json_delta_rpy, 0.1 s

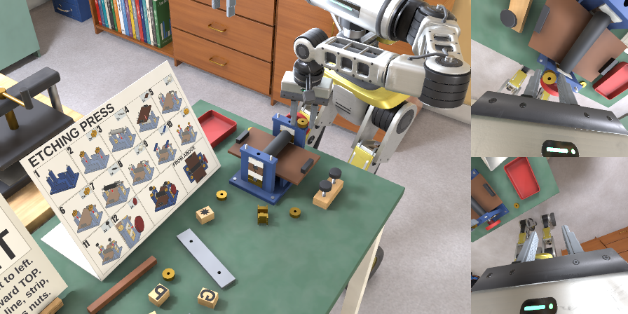R 323 -209 1141, 0 1 -100, -1 -100 0, 48. L 342 110 972, 0 0 -100, 52 -85 0, 33. Base. Camera 1111 743 1761, -48 -55 -68, -75 66 0

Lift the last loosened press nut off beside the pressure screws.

{"left": {"rotation": {"roll": 0.0, "pitch": -0.1, "yaw": -13.1}}}
